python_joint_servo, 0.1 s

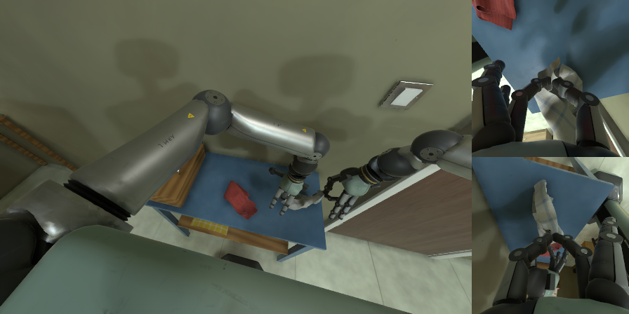R joints 102 64 -115 114 -60 11 -57, 464 -261 178, 0 34 -94, -96 -27 -10, 0, tips 0 -4 145, 23 87 141, 0 10 147, -23 89 140. L joints 89 -11 -110 77 -70 3 -25, 458 -122 103, 0 0 -100, 92 -40 0, 0, tips 0 13 144, 23 -78 145, 0 -4 146, -23 -78 145. Torso joints 788. Base. Camera 129 14 728, 60 15 -79, 23 -97 0
right.servo_j([1.778, 1.125, -2.000, 1.997, -1.050, 0.198, -0.987])
right.gripper.move(0.000)
right.move_thumb(0.000, -0.004, 0.145)
right.move_index(0.023, 0.087, 0.141)
right.move_middle(0.000, 0.010, 0.147)
right.move_ring(-0.023, 0.089, 0.140)
left.servo_j([1.556, -0.184, -1.918, 1.348, -1.230, 0.059, -0.435])
left.gripper.move(0.000)
left.move_thumb(0.000, 0.013, 0.144)
left.move_index(0.023, -0.078, 0.145)
left.move_middle(0.000, -0.004, 0.146)
left.move_ring(-0.023, -0.078, 0.145)
torso.move(0.788)
base.move(0.000, 0.000, 0.000)

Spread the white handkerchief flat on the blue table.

right.servo_j([1.835, 1.117, -1.980, 2.075, -1.136, 0.172, -0.858])
right.move_thumb(0.000, 0.021, 0.130)
right.move_index(0.023, 0.088, 0.141)
right.move_middle(0.000, -0.030, 0.122)
right.move_ring(-0.023, 0.090, 0.140)
left.servo_j([1.653, -0.137, -1.900, 1.483, -1.238, 0.110, -0.268])
left.move_thumb(0.000, -0.011, 0.131)
left.move_middle(0.000, 0.030, 0.121)
torso.move(0.782)
